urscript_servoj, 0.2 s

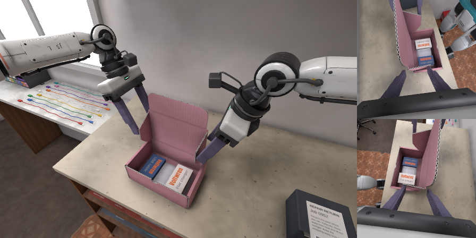R joints 107 24 -107 97 -73 57 -8, 475 14 157, 9 36 -93, 97 -24 0, 72. L joints 99 45 -100 74 -61 83 -78, 530 224 159, -10 -37 -93, -97 25 0, 72. Torso joints 347. Base. Camera 152 20 526, 74 18 -65, 23 -97 0
servoj([1.8684, 0.4150, -1.8670, 1.6949, -1.2693, 0.9948, -0.1368]) # right
rq_move(111) # right
servoj([1.7301, 0.7800, -1.7513, 1.2922, -1.0631, 1.4472, -1.3568]) # left
rq_move(111) # left
set_torso([0.347])
set_base([0.000, 0.000, 0.0000])

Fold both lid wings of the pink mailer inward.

servoj([1.8400, 0.3946, -1.8529, 1.6584, -1.2821, 0.9510, -0.1396]) # right
servoj([1.7046, 0.7614, -1.7297, 1.2874, -1.0355, 1.4237, -1.3505]) # left
set_base([0.000, 0.000, -0.0002])
